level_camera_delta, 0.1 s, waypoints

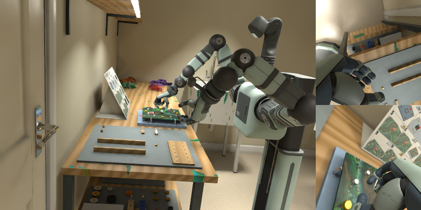R 54 399 1511, -1 100 0, -90 -1 43, 12, tips 15 22 90, 14 57 91, 6 36 62, -9 34 55. L 101 232 872, -61 24 76, -15 -97 19, 25, tips 12 -21 105, 18 -58 106, 4 -58 106, -10 -58 102. Base. Camera 500, 2 24 97, 100 -9 0

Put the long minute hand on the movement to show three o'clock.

R498500487500461500499t500501499i500500500m500500500r500500499 L500500500500500500501t500500500i500500500m500500500r499500500 B500499500
